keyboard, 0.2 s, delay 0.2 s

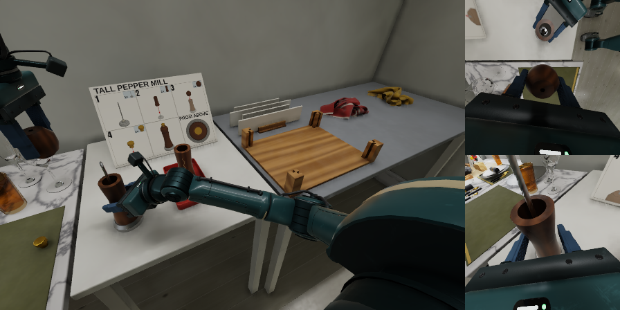R -303 415 362, -88 44 20, 22 0 98, 58. L -377 221 333, -1 100 -1, 23 -1 -97, 57. Base. Camera 511, 0 60 80, 100 0 0

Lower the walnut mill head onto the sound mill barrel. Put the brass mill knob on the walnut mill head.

L> d30 f1 w10 e2 x10
